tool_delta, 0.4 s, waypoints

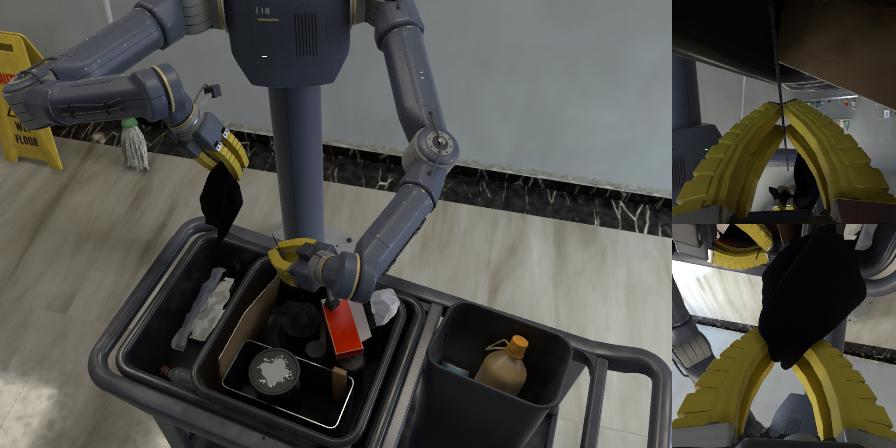R -203 890 865, 44 89 9, -83 36 43, 8. L -125 1062 779, -66 48 57, -64 2 -77, 0. Camera 2085, 0 78 63, 100 0 0

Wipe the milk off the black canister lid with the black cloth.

R499500489500500500496 L500500500500500500500
